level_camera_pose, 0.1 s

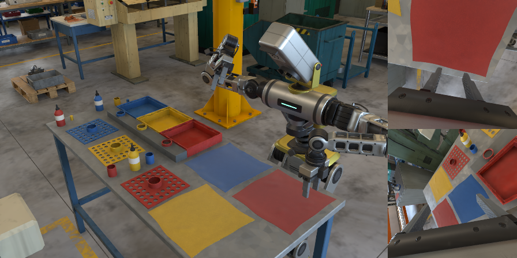R 80 563 1453, -32 74 -60, -25 54 80, 110. L 386 802 1001, 0 100 0, 77 0 64, 50. Base. Camera 904, -2 47 88, 100 4 0
R520641613468574440475554580110 L597700500500600500577500564050 B500500500

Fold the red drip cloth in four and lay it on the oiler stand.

R519643612476574437482561578110 L597701500
